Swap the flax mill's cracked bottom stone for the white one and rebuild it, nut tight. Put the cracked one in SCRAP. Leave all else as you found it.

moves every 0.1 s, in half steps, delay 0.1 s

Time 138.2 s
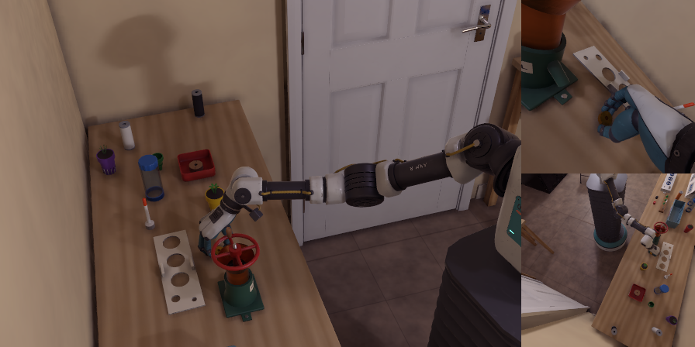C540 R454810538500600500412500453025t515524625i524564626m506564626r490540566l479539559e552750534

Rt502520495i498490497m499494497l501500497
Rr500500497
Rt502518495r500500497l501501497
R503486500r500500497
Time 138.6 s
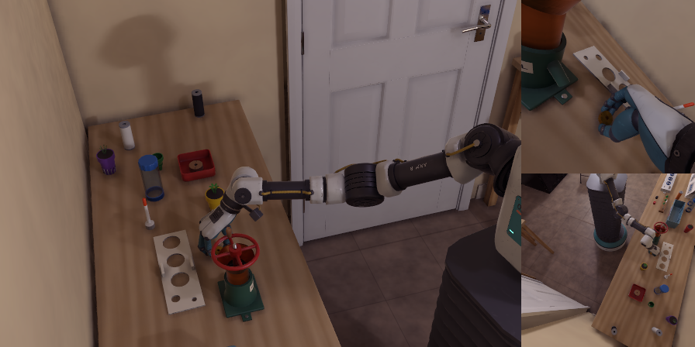C540 R454810538500600500412500453022t514527625i524563626m506564625r490540563l479539557e552751534

R504466501
R504436498i498489496r500500497l500500498
R506412495500502500500
R508394489500504500500
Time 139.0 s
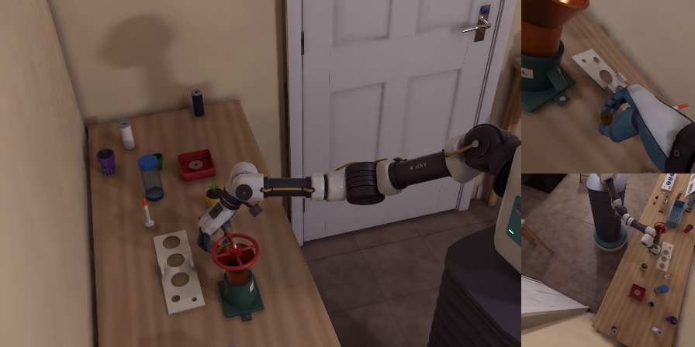C540 R454805538500600500412500453022t514527625i524563626m506564625r490540560l479540554e553751536

R512390481500504500500r500501498l500501498
R514390475500504500500
R516394469500504500500
R519394462500504500500r499501499l500501499
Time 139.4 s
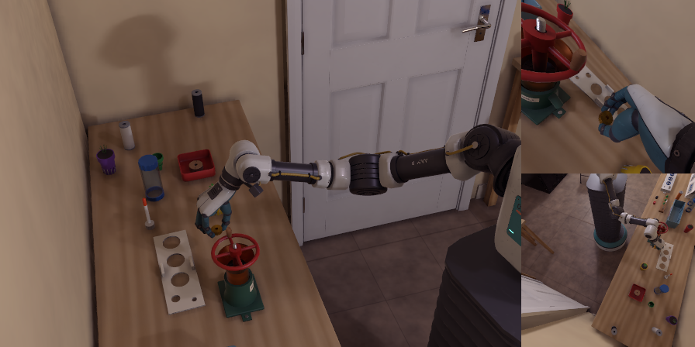C540 R456781534499600500410500456022t514527625i524563626m506564625r490541557l479541552e555748543

R522400454498506499500
R525404446498506499500
R530410437500504500500r500501499
R534420428500504500500
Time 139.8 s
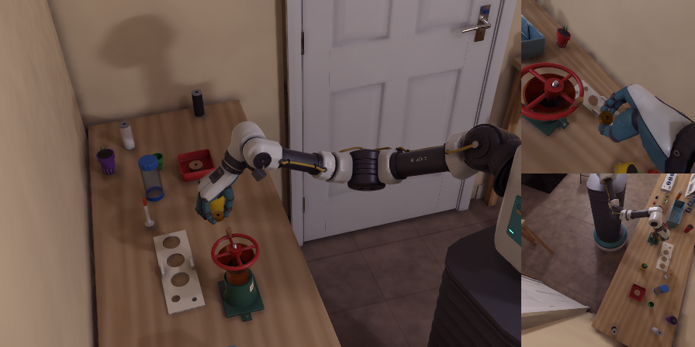C540 R460762524500600500409500459022t514527625i524563626m506564625r490542557l478541551e553747542

R537430420500504500500
R539456414498504499500
R538490413498504499500
R531524428
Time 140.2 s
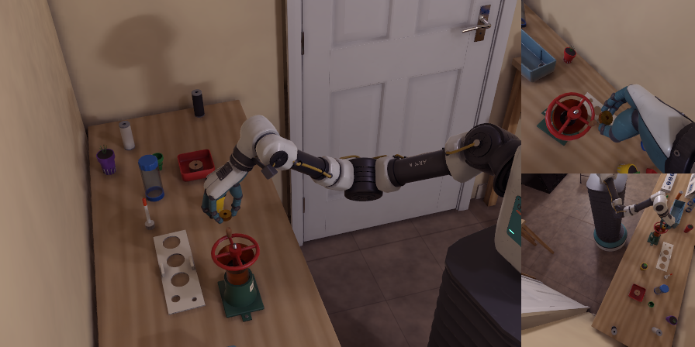C540 R466751510499600500408499462022t514527625i524563626m506564625r490542556l478541551e551749535

R521544458501502498500
R510542483
R505522496
hold
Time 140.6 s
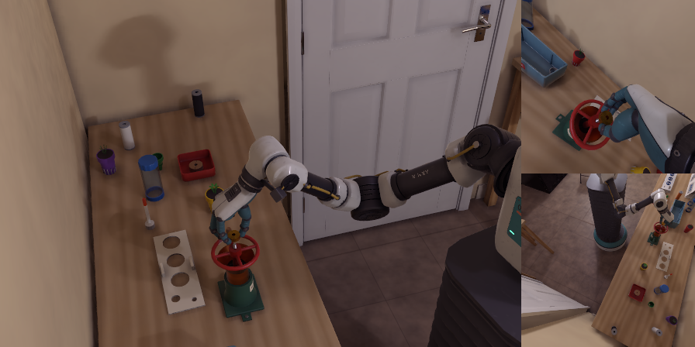C540 R470758500500600500407500463022t514527625i524563626m506564625r490542556l478541551e554757528

hold
hold
R500500497
R500506497
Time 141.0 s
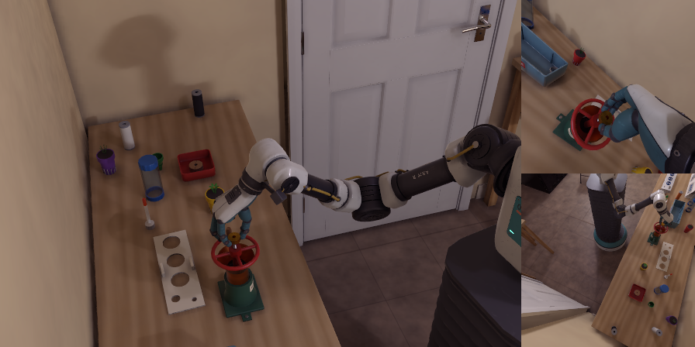C540 R470759500500600500407500463022t514527625i524563626m506564625r490542556l478541551e554757528

R500510497
R503512500
R503510500
R503510500
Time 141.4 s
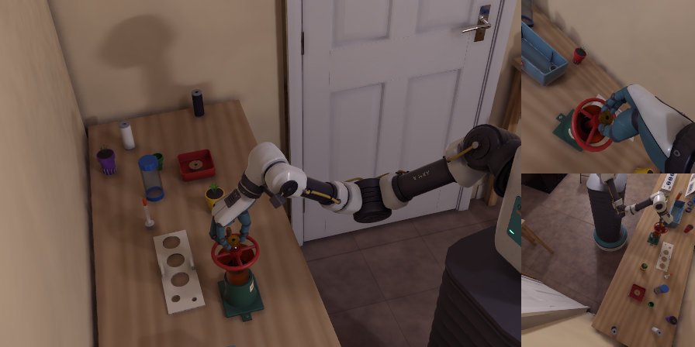C540 R470762500500600500407500463022t514527625i524563626m506564625r490542556l478541551e555758527

hold
R501500498
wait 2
Rt501509498i499495499m500497499
R501498498t501500500i500499500m500499500
Rt500498500i500502500m500502500
Rt500496500i500504500m500505500
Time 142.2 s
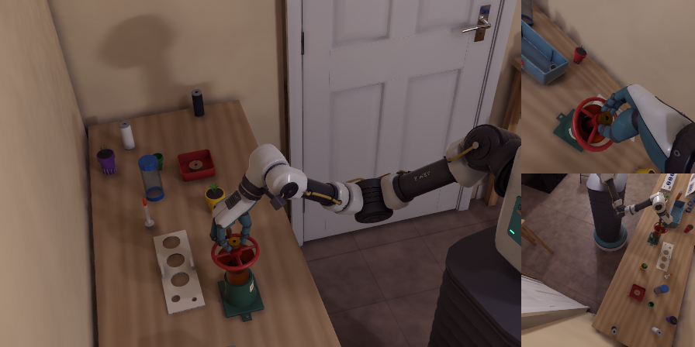C540 R470763500500600500407500463025t515524625i524564626m506564625r490542556l478541551e556758527

Rt500491499i500513499m500512500r500499502l500499501
R500496497t500486499i500517499m500514500r500497503l501497503
R486494492t500492499i500512499r500499506l500498505
R472494484t500497500m501505500r500499504
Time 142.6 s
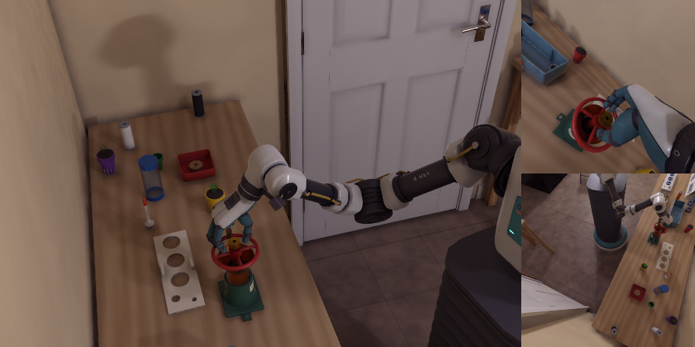C540 R469763500500600500407500463048t515514624i524577625m506576625r490540558l479539553e556758527

R476494475r500500503l500500502
R488496469t501503500i500499500r500500502l500501503
R489496472t502509500r500500502
R481496476t503513500r500500502
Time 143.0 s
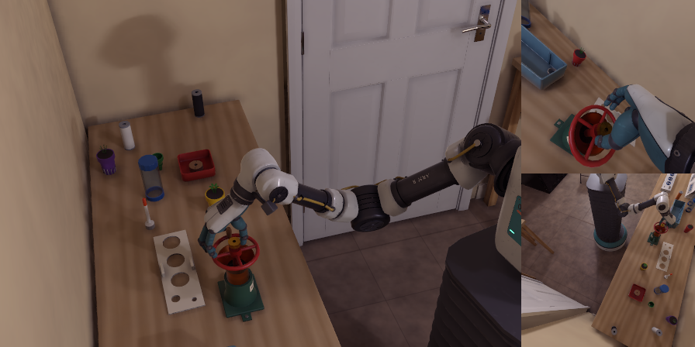C540 R465763495501600500407501463060t515504624i524579625m507579625r490540563l478540558e552757518

R474496491t501515500r500500502l501500501
R472496504t498517499r500500502
R476498522t496512499r500500502
R485496534t493508499l500499501
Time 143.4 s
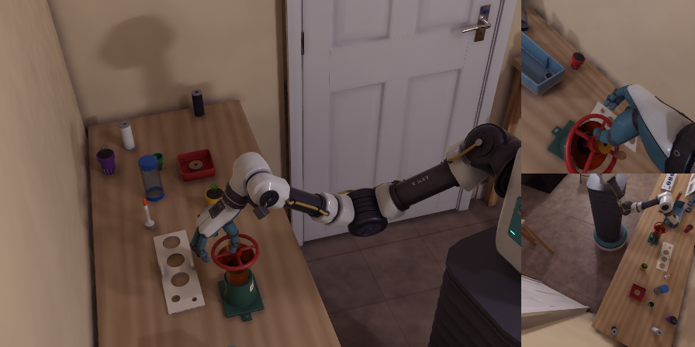C540 R460763494500600500407500463044t520520624i524579625m507579625r490540565l479540559e549755515

R500496537t493502500
R512496534t493496500
R523498520t496493501
R529496504t498492501
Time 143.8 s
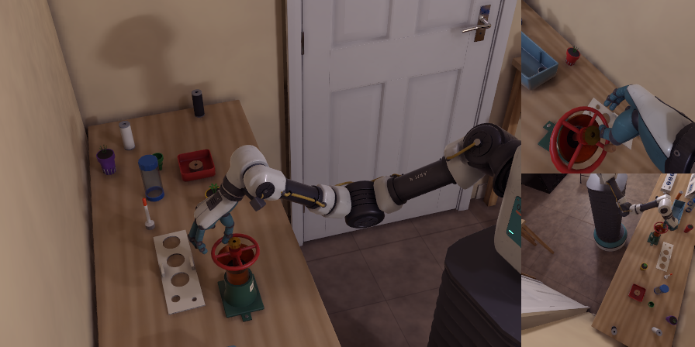C540 R460763501500600500407500463042t512522623i524579625m507579625r490540566l478539560e550754522

R530496487t500492501
R528496476t502492501
R520498467t506492501
R509496462t511495501
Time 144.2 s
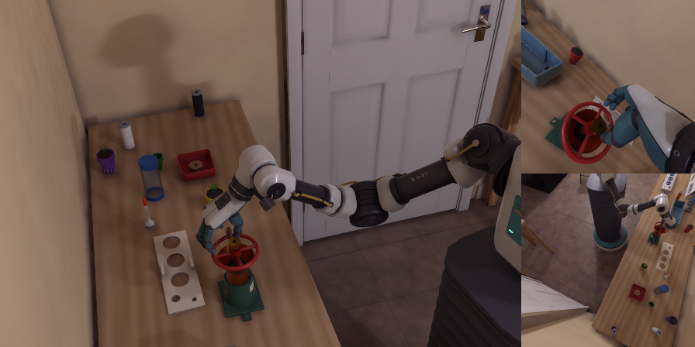C540 R465763499500600500407500463054t504511624i524579625m507579625r490540566l478539560e553757522

R495496464t514501501
R483496470t514508501
R474496488t509513500
R471496506t503513500
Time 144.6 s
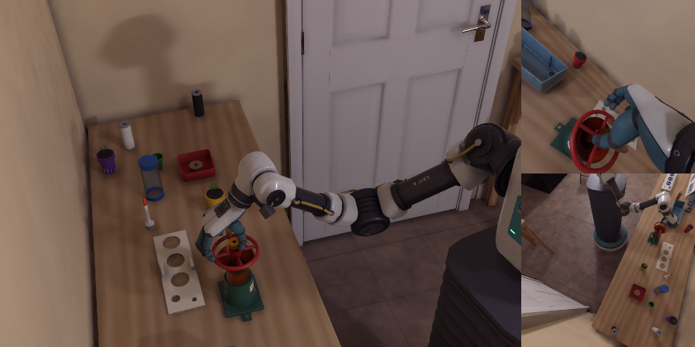C540 R463763493500600500407500463054t521510624i524579625m507579625r490540566l478539560e550756515

R479498522t499509500
R487496530t495506500
R500496537t492503500
R509498534t490497500
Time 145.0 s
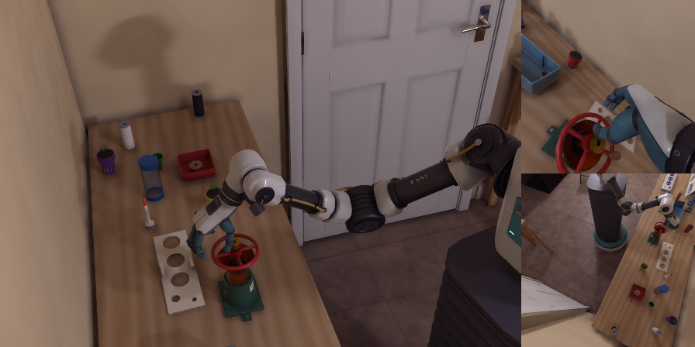C540 R459762498500600500407500464039t524525623i524579625m507579625r490540566l478539560e549754518

R522500524t489492501
R531500508t492487501
R534500491t495485501
R532498474t499486501
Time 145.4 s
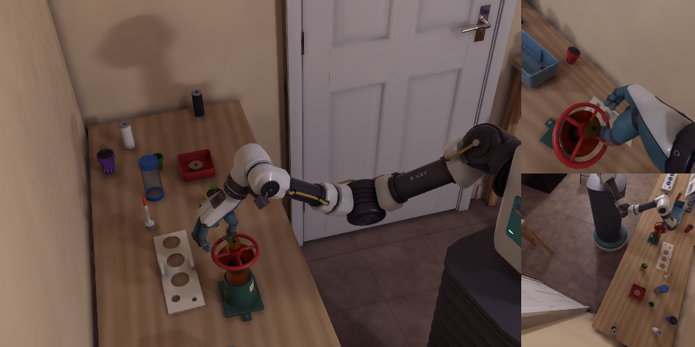C540 R463763502500600500407500464047t509517624i524579625m507579625r490540566l478539560e552756523

R520498463t503491500
R507496460t507495500
R492496467t510501501
R484496475t510507501
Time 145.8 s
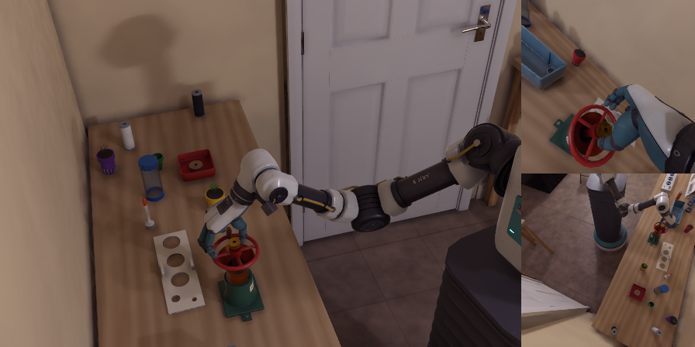C540 R465763496500600500407500463062t509502623i524579625m507579625r490540566l478539560e552758520

R476496489t507512501
R473498502t503515500
R476496519t499516500
R484496531t494513499
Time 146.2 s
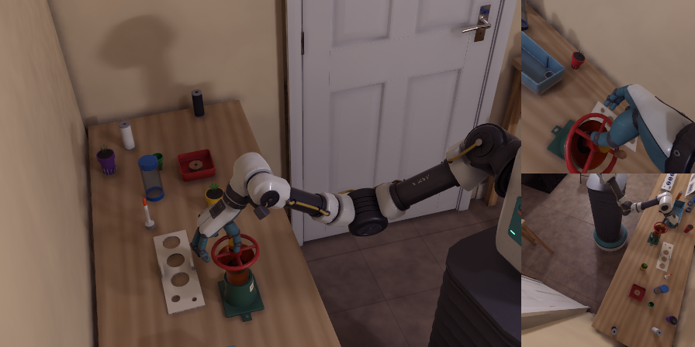C540 R460763494501600500407500463052t526512624i524579625m507579625r490540566l478539560e549755515

R496496539t491509500
R508498536t488502500
R522500524t488495501
R531500508t491490501
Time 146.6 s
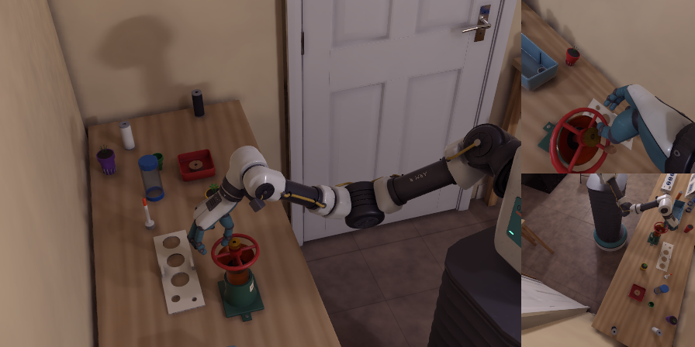C540 R460763501500600500407500464037t515527623i524579625m507579625r490540566l478539560e550754521

R534498491t495488501
R529496474t499489500
R519496462t503491500
R508496456t508494501
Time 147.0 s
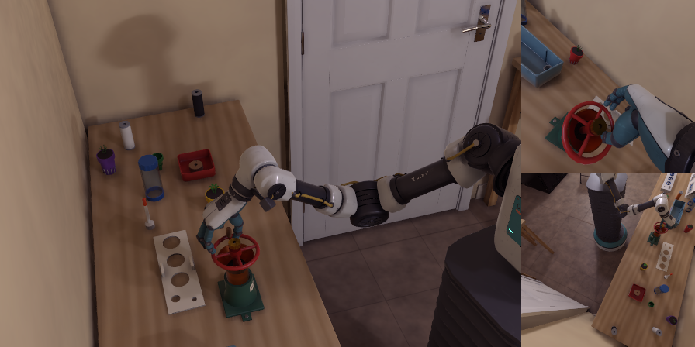C540 R465763499500600500407500463054t503510623i524579625m507579625r490540566l478539560e553757521

R496494459t512500501
R484494471t514507502
R474496488t511513501
R471498508t505514500
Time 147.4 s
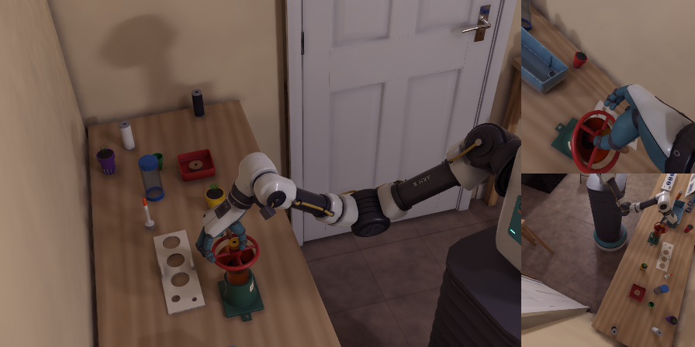C540 R463763493500600500407500463057t519508625i524579625m507579625r490540566l478539560e551757515

R476498525t501511500
R486496535t496507500
R497496540t492503500
R510498537t490497500
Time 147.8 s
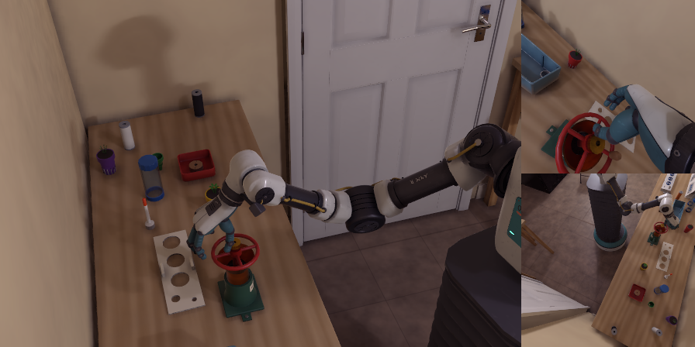C540 R458763498500600500407500464039t523525624i524579625m507579625r490540566l478539560e549754518

R521500526t490492500
R530500507t493489501
R532498487t496488501
R529496474t499490501
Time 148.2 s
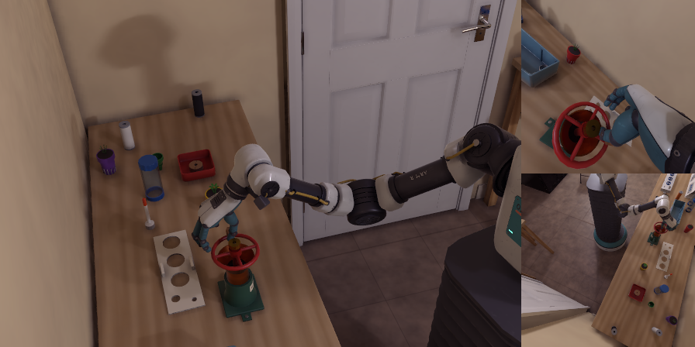C540 R463763502500600500407500464047t509517624i524579625m507579625r490540566l478539560e552756523

R521498476
Rt507497500
R503496492t509501500
Rt510504500
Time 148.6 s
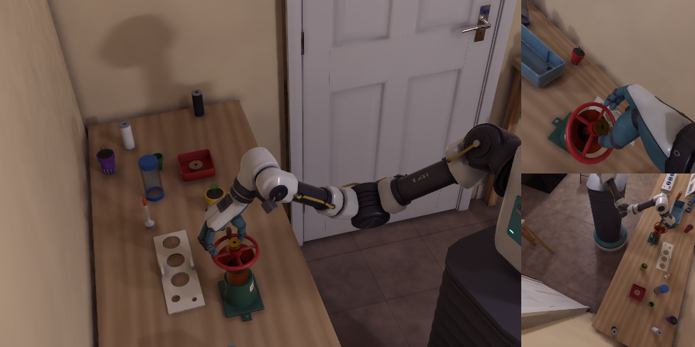C540 R465763499500600500407500463057t508507624i524579625m507579625r490540566l478539560e553757522

Rt509506501
Rt509509501
R501496486t507511501
R500496473t506512500
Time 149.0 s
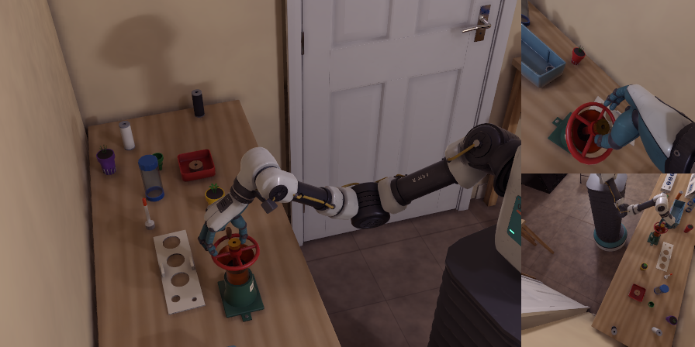C540 R465763499500600500407500463058t515506624i524579625m507579625r490540566l478539560e553757521

R494496468t505514500
R483496472t503515499
R474496488t500514499
R474498505t497508499
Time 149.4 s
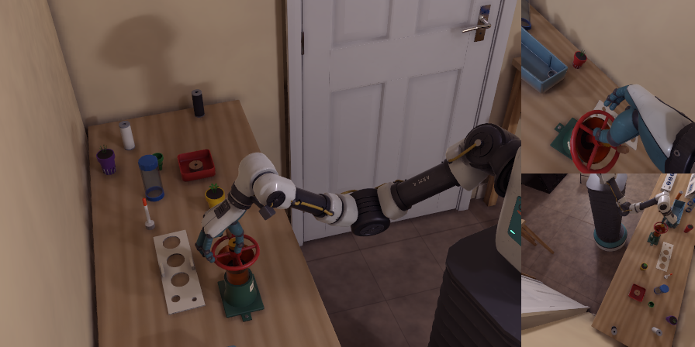C540 R462763493500600500407500463045t521519624i524579625m507579625r490540566l478539560e551757515

R481496518t496503500
R488496529t495499500
R499496532t494496501
R509496532t493492501
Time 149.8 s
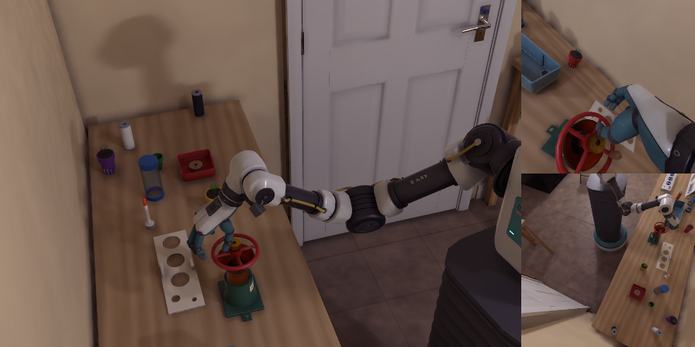C540 R459763497500600500407500463039t520526623i524579625m507579625r490540566l478539560e549755516

R520498523t494489501
R530498510t496487501
R533498492t498486501
R531498476t501488500
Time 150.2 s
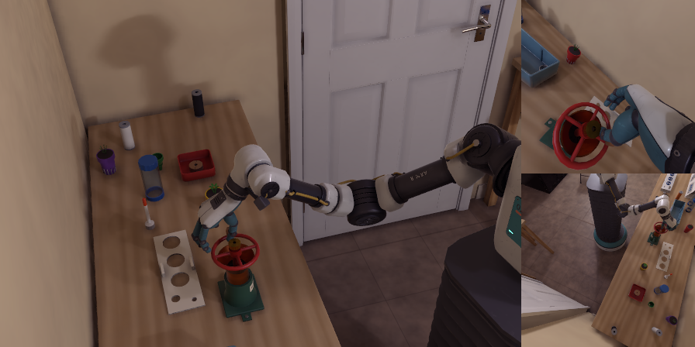C540 R463763502500600500407500463049t510516624i524579625m507579625r490540566l478539560e552756523

R522496464t504493500
R511496458t507497500
R496496462t509502501
R486496469t509508501
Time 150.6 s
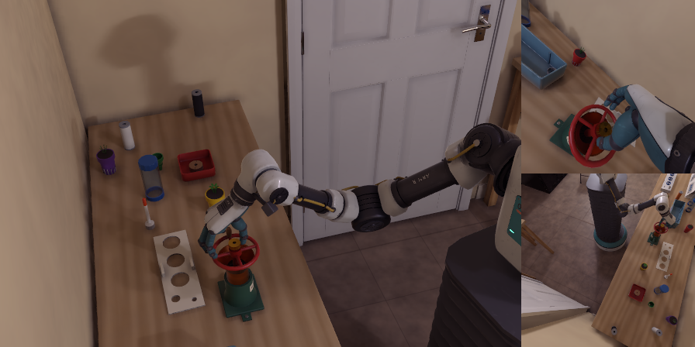C540 R465763495500600500407500463061t513503624i524579625m507579625r490540566l478539560e552758518

R477496488t506511501
R474496505t502511500
R478496523t499509500
R485496534
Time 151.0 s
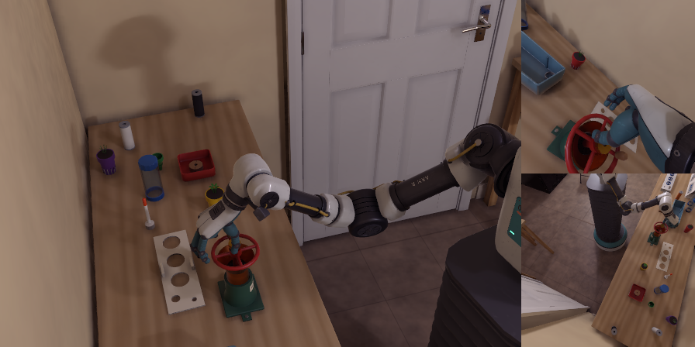C540 R460763494501600500407500463050t524514624i524579625m507579625r490540566l478539560e549755515

R496496539t492504500
R506498539
R518502529t486494500
R529502514t487488500
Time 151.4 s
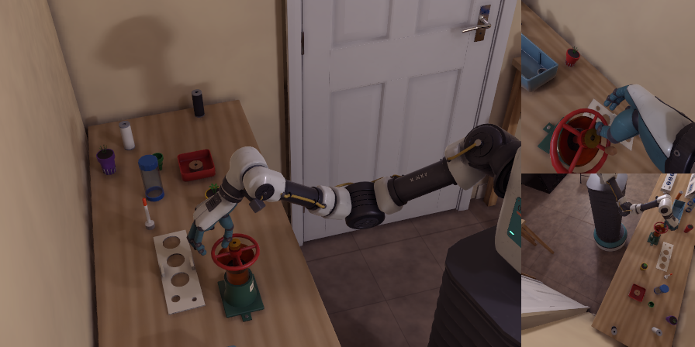C540 R459763501500600500407500464038t517526623i524579625m507579625r490540566l478539560e550754521

R535500494t492486500
R532496474t496489500
R520496463t501494501
R510496457t506498501
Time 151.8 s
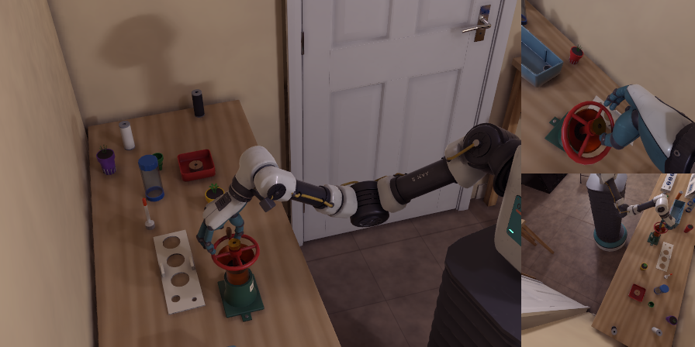C540 R465764499500600500407500464056t504509623i524579625m507579625r490540566l478539560e553757522

R496496462t510503501
R486496469t512509501
R476496485t510514501
R470496503t505516500
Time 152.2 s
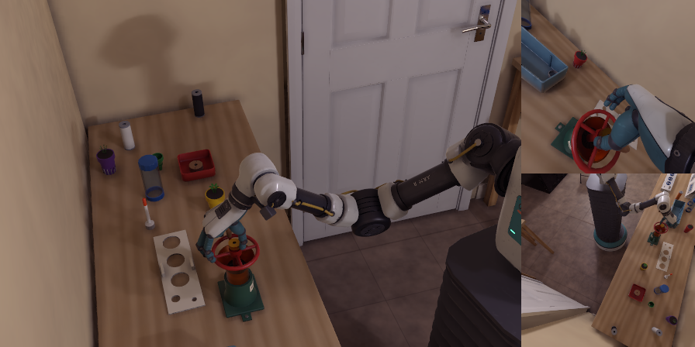C540 R464764493500600500407500463059t516505624i524579625m507579625r490540566l478539560e552758516

R474496521t500513500
R484496535t497508500
R497496540t494504500
R507498538t492498500
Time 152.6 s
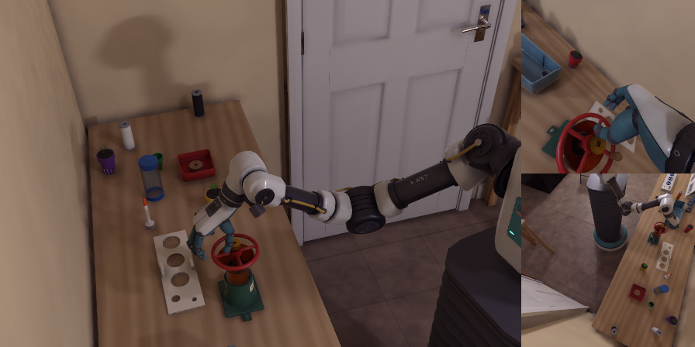C540 R459763497500600500407500464041t523524624i524579625m507579625r490540566l478539560e549754516

R518500526t492493500
R527500510t493489501
R533498492t496488501
R532496477t499489501
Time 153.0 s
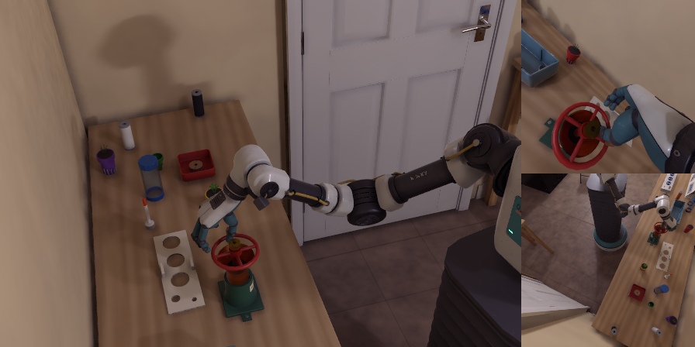C540 R462764502500600500407500464046t510518624i524579625m507579625r490540566l478539560e552756523

R537494480t503492500
R545494496t507495501
R535494506t508499501
R518496506t504502500
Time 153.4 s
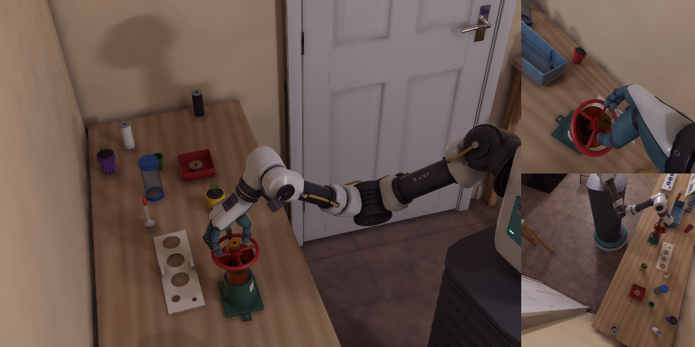C540 R470763500500600500407500463054t513510624i524579625m507579625r490540566l478539560e556759527

Rt502504500
hold
hold
Rt500505500i500495500m500496500
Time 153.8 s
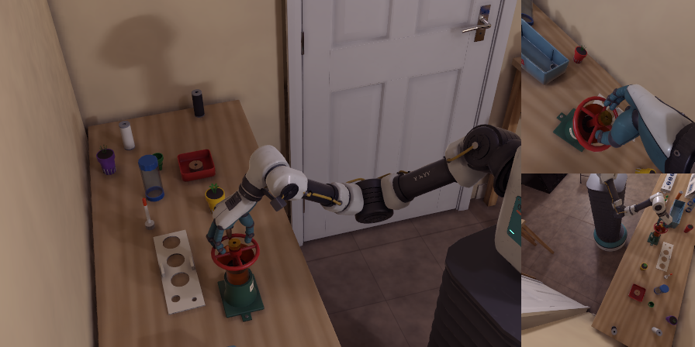C540 R470763500500600500407500463051t515514624i524579625m507579625r490540566l478539560e556759528

R503494500
R503496500t500505500i500495500m500496500
R503498500t500504500i500496500m500496500
Rt500504500i500496500m500496500
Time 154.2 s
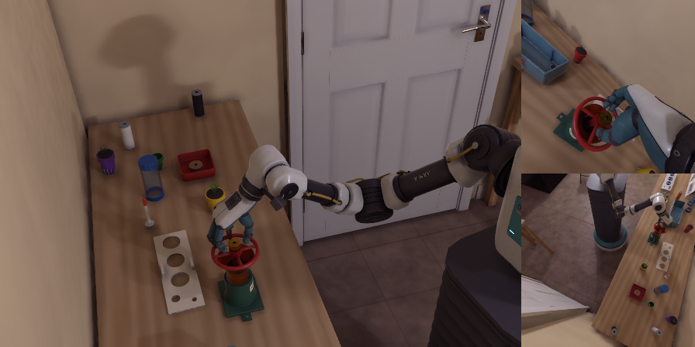C540 R470763500500600500407500463040t516519624i524573625m506574625r490540566l478539560e556759528

Rt499504500i500496500m500496500
Rt499504500i500496500m500496500
Rt500504500i500496500m500496500
Rt500505500i500496500m500496500
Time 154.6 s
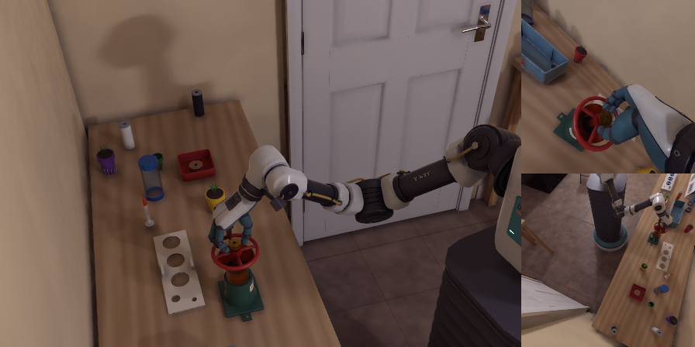C540 R470764500500600500407500463031t515523625i524568625m506569625r490540566l478539560e556759528

Rt500505500i500496500m500496500
Rt500501500i500496501m500496501
Ri500496500m500496500
Rt500503499i499500500m499500500
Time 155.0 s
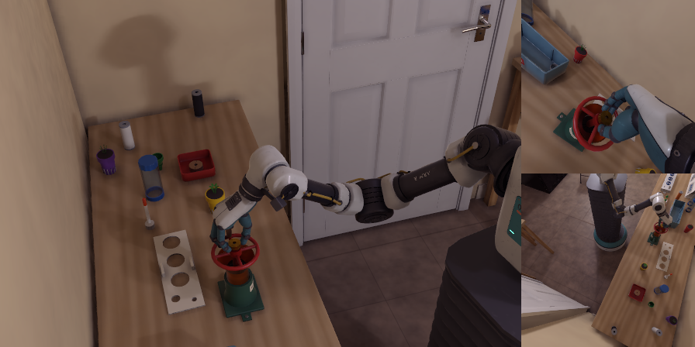C540 R470763500500600500407500463026t515524625i524564626m506565626r490540566l478539560e556759528

Rt501516496i499495498m500495497r500501498l501500499
Rt503528491i498490496m499490495r500500497l501500497
Rt504534487i498485495m500486494
Rr500500497
R501496498499502502500t503532488i498484495r500500497l501501497
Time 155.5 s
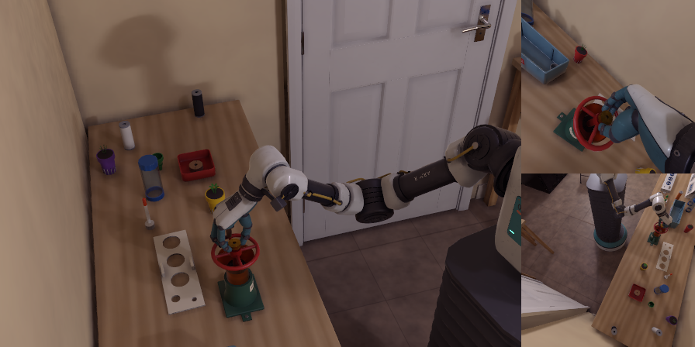C540 R470764501500600500407500463021t515528624i524564625m506564624r490540563l479539557e556759528

R501496498499510502500
R501496498500518500500r500500497
R502496497502522501500r500500497l500500498
R501496498502522501500
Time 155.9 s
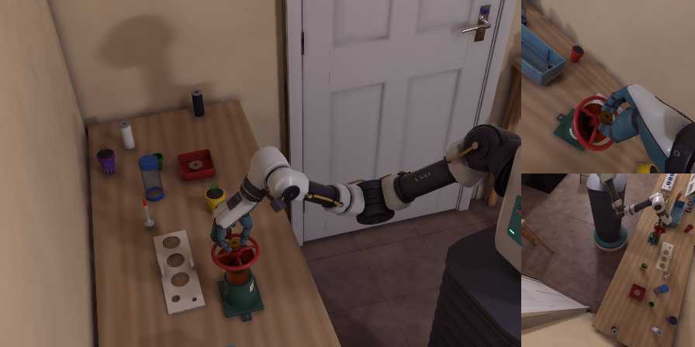C540 R470764501500600500404500471021t514528624i525563625m507564625r490540560l479540554e557760525

R501496498500518500500
R501496498500516500500i497486495m499486494r500501498l500501498
R500496500500514500500
R502496501500516500500t508532488
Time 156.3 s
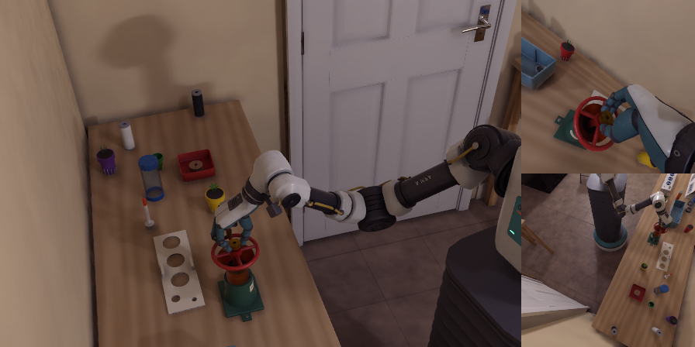C540 R470764500500600500401500484021t511528624i525562625m507565625r491540558l479540552e557761522

R502496501500516500500r499501499l500501499
R500496500502516501500
R501496498502518501500t510532487m498485493r499502499
R503496500500520500500
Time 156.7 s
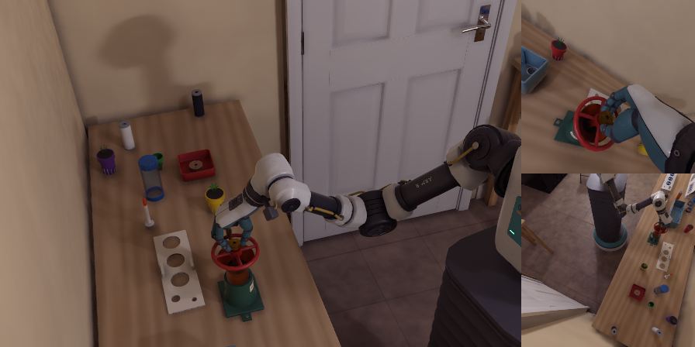C540 R470764500500600500400500492021t511528624i525562625m507565625r490541556l478541551e557762520

R502496501500520500500
R500496500500520500500
R500496500500520500500t512532487i496486494m500486494
R502496501500520500500
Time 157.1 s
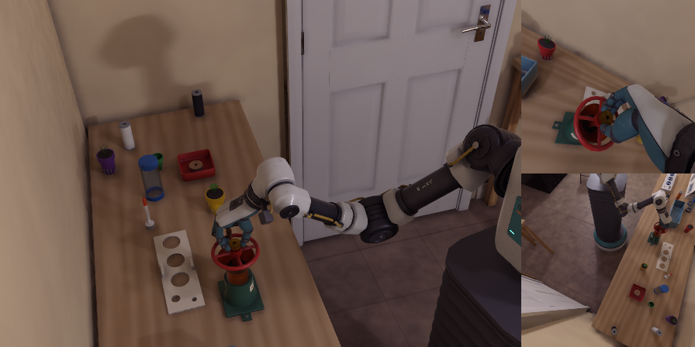C540 R470764500500600499400500507020t511528624i525562625m505564624r490543556l478541551e557763514

R502496501502516501500
R502496501502514501500
R502496501500510500500
R502496501500510500500
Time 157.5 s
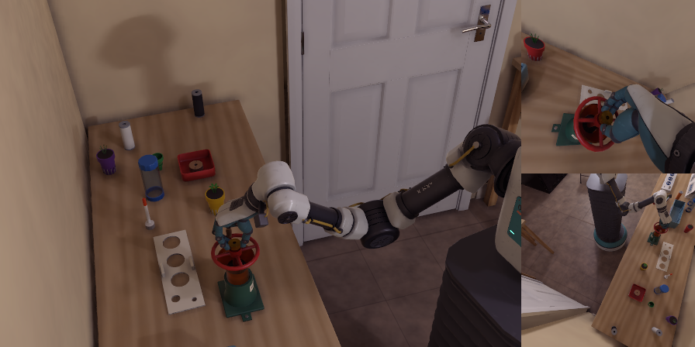C540 R470764500499600500401499516020t511528624i524563625m505564624r490543556l478541551e557763512

R502496501500510500500t513532487i497485495
R502496501503510500500
R502496501502510501500
R502496501500510500500
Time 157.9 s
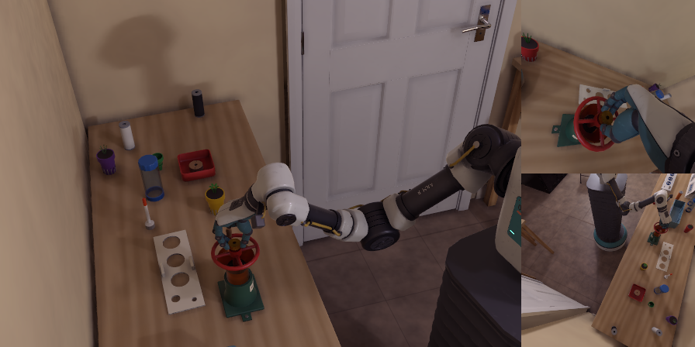C540 R470764500500600500403500522021t512528624i524563625m506564624r490543556l478541551e556763509

R502496501500510500500
R502496501500510500500t514532487i497485494
R503496500500512500500
R502496501500512500500
